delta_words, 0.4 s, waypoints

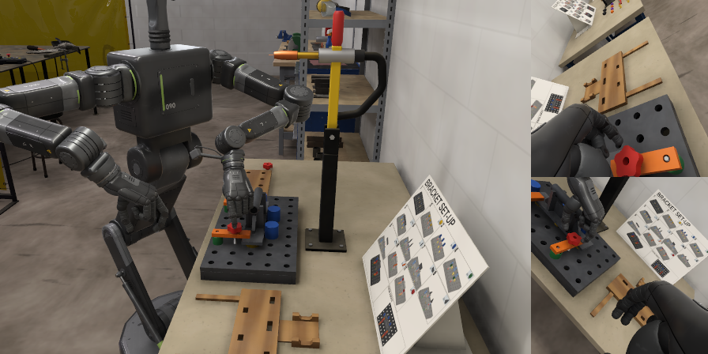R -279 499 905, 0 100 0, 99 0 16, 42, tips 15 18 124, 24 75 125, 6 75 125, -10 40 66, -22 39 59. L -90 592 1109, -1 100 0, -24 0 97, 27, tips 15 -17 124, 16 -75 126, 6 -43 73, -10 -40 66, -21 -39 59. Base. Camera 670, 0 39 92, 100 0 0

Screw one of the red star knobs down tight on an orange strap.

R right 0t500500500m500500500r500500500l500500500 L right 6 down 18 away 1 ccw 10 open 2t500501500i500497500m500500501r500501501l500500501 B500500500
